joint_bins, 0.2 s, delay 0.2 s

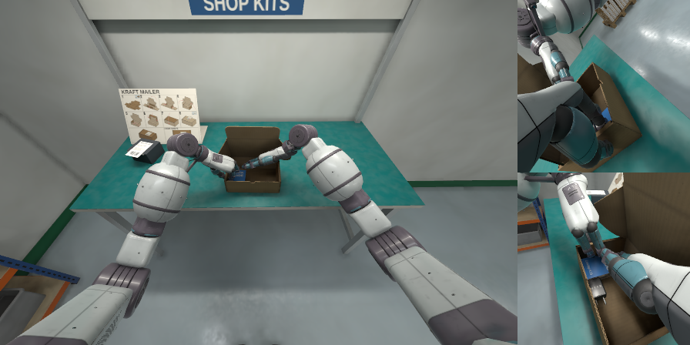R joints 57 23 -34 93 66 -88 -3, 667 -30 872, -43 14 -89, 61 77 -18, 34, tips 72 128 92, 38 178 119, 7 187 129. L joints 45 21 -13 101 59 -88 -69, 700 139 864, 29 -3 -96, -1 100 -4, 4, tips 22 -42 153, 31 -66 154, 6 -67 155. Torso joints 492. Base. Head 0 48. Camera 187 0 1457, 67 0 -74, 0 -100 0

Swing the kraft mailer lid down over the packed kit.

127 126 127 124 126 132 124 72 128 128 128 128 128 128 128 127 129 128 128 128 128 128 128 128 0 128 128 128 128 128 128 128 128 128 128 128 128 128 128 128
